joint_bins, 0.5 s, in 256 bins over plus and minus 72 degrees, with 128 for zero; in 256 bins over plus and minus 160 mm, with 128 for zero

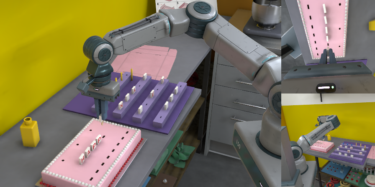R joints -119 -69 -98 91 -70 82 -33, 592 -170 136, 0 0 -100, 87 -50 0, 7. Torso joints 464. Base. Camera 599 847 804, -11 -86 -50, -99 13 0

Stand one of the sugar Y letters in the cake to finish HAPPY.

128 127 121 130 127 120 128 13 128 128 128 128
